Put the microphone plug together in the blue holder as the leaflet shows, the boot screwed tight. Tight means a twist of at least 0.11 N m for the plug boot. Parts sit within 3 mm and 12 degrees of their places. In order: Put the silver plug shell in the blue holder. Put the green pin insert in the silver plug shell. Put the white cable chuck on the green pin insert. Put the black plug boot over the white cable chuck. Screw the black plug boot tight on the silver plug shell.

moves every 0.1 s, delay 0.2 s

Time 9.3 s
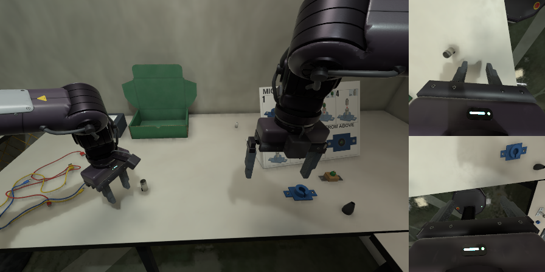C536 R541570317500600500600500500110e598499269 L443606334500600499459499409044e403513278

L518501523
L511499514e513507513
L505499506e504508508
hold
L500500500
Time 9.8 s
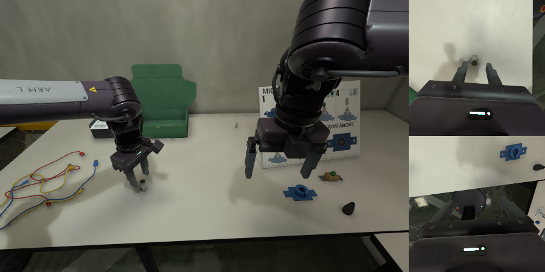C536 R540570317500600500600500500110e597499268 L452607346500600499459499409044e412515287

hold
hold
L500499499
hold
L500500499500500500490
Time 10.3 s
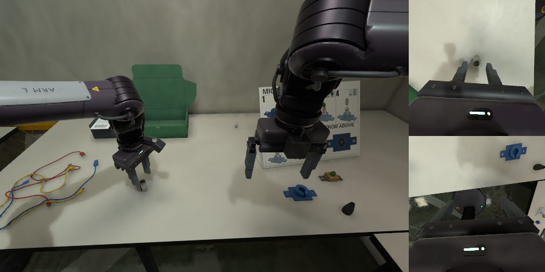C536 R541570317500600500600500500110e598499268 L453607347500600499459499409044e413515287

L500506499
L499513499
L499517499
L500516499
L500511499501500500500
L500505499
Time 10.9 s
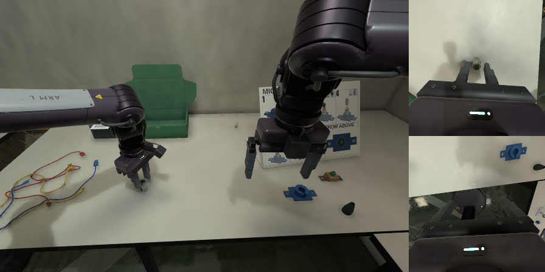C536 R541570317500600500600500500110e598499268 L452614347500600499459499409034e412519289

hold
L500500499
L500500499500500500466
hold
hold
hold
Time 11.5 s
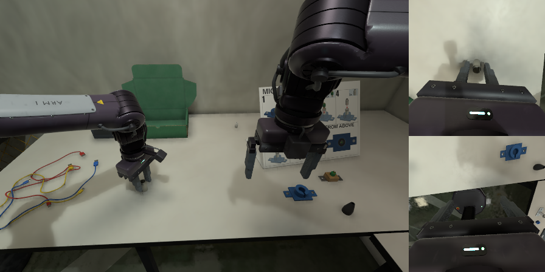C536 R541570317500600500600500500110e598499268 L452615347500600500459500409034e412520289

hold
hold
L500498499
L500490499
L500481499
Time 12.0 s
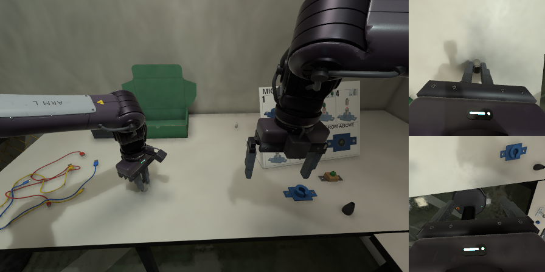C536 R541570317500600500600500500110e598499268 L452615347500600500459500409018e412520289

L500473498
L500468498
L500471499
L500479499
L500489499e506494499
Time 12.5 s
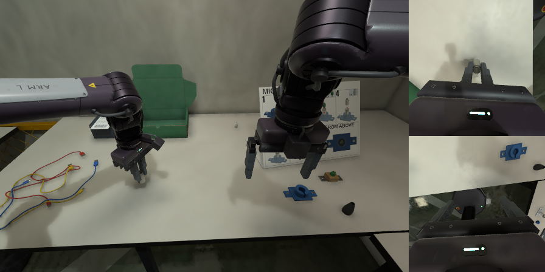C536 R541570317500600500600500500110e598499268 L452602347500600500459500409018e412514286

hold
hold
hold
L501499497500496500500
L502499495500490500500
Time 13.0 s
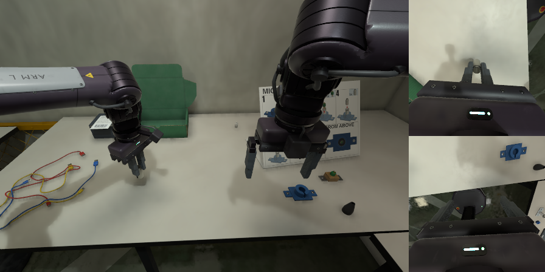C536 R541570317500600500600500500110e597499268 L452599347500600500459500409018e413512285

L503500492500483500500
L503500490500476500500
L504499487500469500500e493504499
L505499484500464500500e496497495
L505499484500462500500e496497495
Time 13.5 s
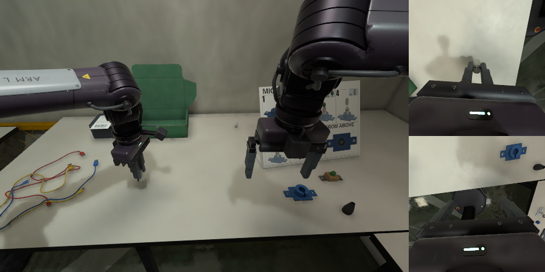C536 R541570317500600500600500500110e598499268 L454599343500600500495500400018e410514284

L505499484500460500500e495501497
L505499483500459500500e496498496
L505500483500460500500e496499496
L506499484500461500500e497499497
L506499484500462500500e499497497
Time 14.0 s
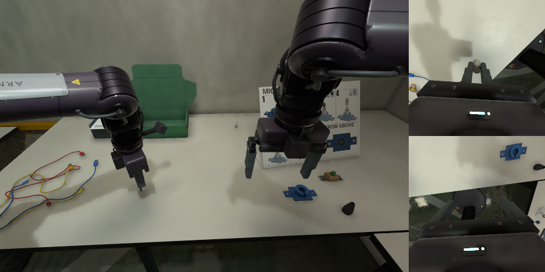C536 R541570317500600500600500500110e597499268 L457599334500600500565500424018e407512281

L505499486500467500500e498498497
L503500489500474500500e497502499
L502499493500482500500e498503501
L501499495500488500500e499502501
L501500496500494500500
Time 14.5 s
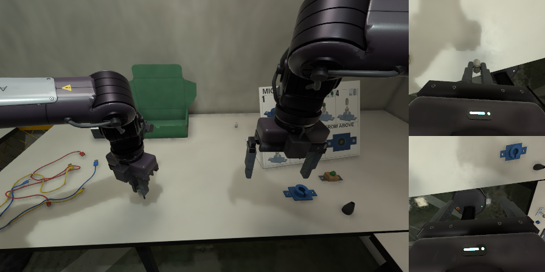C536 R541570317500600500600500500110e597499268 L459599328500600500595500470018e405512280

hold
L500499499
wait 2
B501500495
B503499485
B506498474
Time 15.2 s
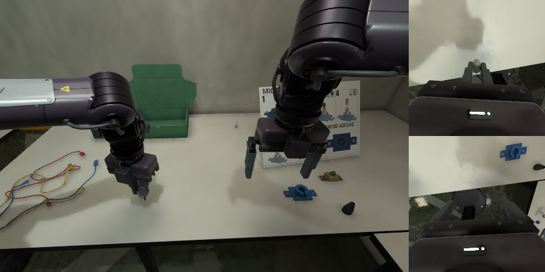C536 R541570317500600500600500500110e598499268 L459599327500600500597500475018e405512280

B509498465
B511498456
B512497447
B513496440
B515495434
